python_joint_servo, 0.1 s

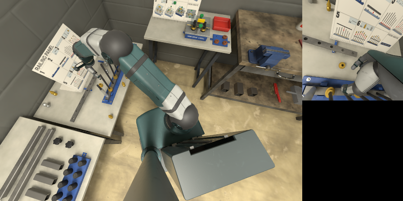R joints -39 51 74 44 7, 523 399 145, -39 -21 -90, 76 48 -44, 33, tips 15 14 124, 16 80 125, 6 44 74. Torso joints 648. Base. Camera -6 158 814, 35 -10 -93, -28 -96 0
arm.servo_j([-0.679, 0.888, 1.299, 0.764, 0.128])
arm.gripper.move(0.033)
arm.move_thumb(0.015, 0.014, 0.124)
arm.move_index(0.016, 0.080, 0.125)
arm.move_middle(0.006, 0.044, 0.074)
torso.move(0.648)
base.move(0.000, 0.000, 0.000)

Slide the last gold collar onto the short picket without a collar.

arm.servo_j([-0.698, 1.060, 1.107, 0.875, 0.032])
